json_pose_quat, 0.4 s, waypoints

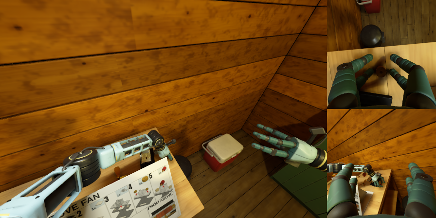R 438 -329 370, 60 80 -7, 73 -58 -37, 112, tips 19 -66 131, 19 66 131, -19 66 131, -19 -66 131. L 529 9 24, 13 -28 -95, -91 -42 0, 35, tips 19 25 131, 19 -26 131, -19 -26 131, -19 26 131. Base. Camera 139 4 713, 78 5 -62, 7 -100 0
{"right": {"position": [0.438, -0.329, 0.370], "rotation": [0.415, -0.704, -0.200, -0.541], "gripper": 0.112, "thumb": [0.019, -0.066, 0.131], "index": [0.019, 0.066, 0.131], "middle": [-0.019, 0.066, 0.131], "ring": [-0.019, -0.066, 0.131]}, "left": {"position": [0.529, 0.009, 0.024], "rotation": [0.086, 0.832, -0.532, 0.132], "gripper": 0.035, "thumb": [0.019, 0.025, 0.131], "index": [0.019, -0.026, 0.131], "middle": [-0.019, -0.026, 0.131], "ring": [-0.019, 0.026, 0.131]}, "base": [0.000, 0.000, 0.000]}

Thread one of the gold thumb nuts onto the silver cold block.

{"right": {"position": [0.438, -0.329, 0.369], "rotation": [0.415, -0.703, -0.200, -0.541]}, "left": {"position": [0.528, 0.009, 0.024], "rotation": [0.084, 0.830, -0.536, 0.131], "gripper": 0.025, "thumb": [0.019, 0.020, 0.131], "index": [0.019, -0.021, 0.131], "middle": [-0.019, -0.022, 0.131], "ring": [-0.019, 0.022, 0.131]}}
